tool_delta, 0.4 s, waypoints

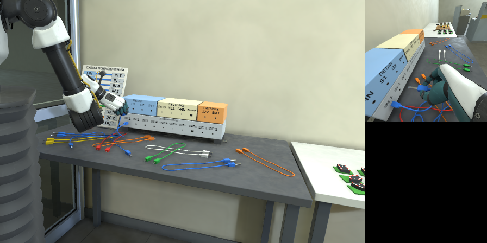R -273 256 1223, 22 76 61, 94 0 -34, 4, tips 16 33 124, 17 58 126, 7 45 62, -10 44 55, -22 42 50. Base. Camera 395, 1 23 97, 100 -6 0

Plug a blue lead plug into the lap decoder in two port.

R502506569497492503496t502520493i503481492m500500500r500500500l501500500 B500500500
